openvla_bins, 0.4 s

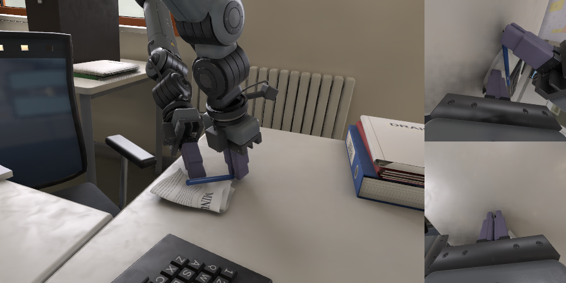R 50 53 615, 18 79 59, 66 35 -67, 7. L -29 60 599, 29 81 -52, 27 -59 -76, 0. Base. Camera 291, 7 -93 -36

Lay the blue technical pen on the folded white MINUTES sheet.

129 120 121 133 134 131 13 128 128 128 128 128 128 0 128 128 128
